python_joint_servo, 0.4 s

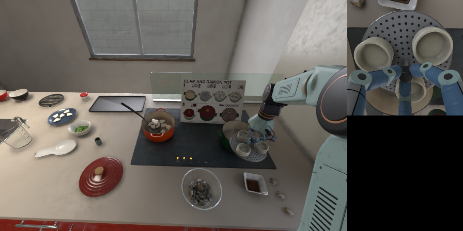R joints 16 26 95 2 54 -78, 497 -145 184, 0 0 -100, 49 87 0, 13, tips 0 -13 145, 14 8 146, -12 7 146. Torso joints 311. Base. Camera 54 212 719, 75 2 -66, 3 -100 0
arm.servo_j([0.285, 0.462, 1.652, 0.032, 0.946, -1.357])
arm.gripper.move(0.013)
arm.move_thumb(0.000, -0.013, 0.145)
arm.move_index(0.014, 0.008, 0.146)
arm.move_middle(-0.012, 0.007, 0.146)
torso.move(0.311)
base.move(0.000, 0.000, 0.000)

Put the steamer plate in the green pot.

arm.servo_j([0.275, 0.551, 1.493, 0.030, 1.016, -1.344])
arm.gripper.move(0.000)
arm.move_thumb(0.002, 0.007, 0.133)
arm.move_index(-0.010, -0.011, 0.127)
arm.move_middle(0.006, -0.002, 0.135)
